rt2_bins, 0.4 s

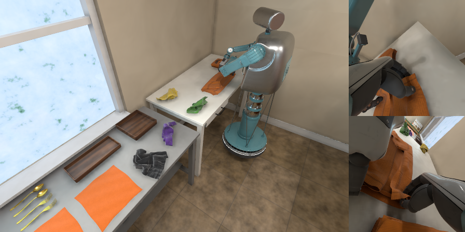R 464 -224 816, 0 1 -100, 28 96 1, 11, tips 15 36 123, 21 61 124, 4 63 125. L 333 -220 817, 0 0 -100, -30 95 0, 25, tips 15 -28 124, 21 -68 126, 4 -67 125. Base. Camera -271 1543 1759, 48 -59 -65, -79 -61 -4

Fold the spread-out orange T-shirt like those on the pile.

0 128 128 128 128 128 128 203 128 125 129 128 130 129 128 128 128 128 128 128 128 128 128 255 129 109 123 128 138 125 128 133 126 128 128 128
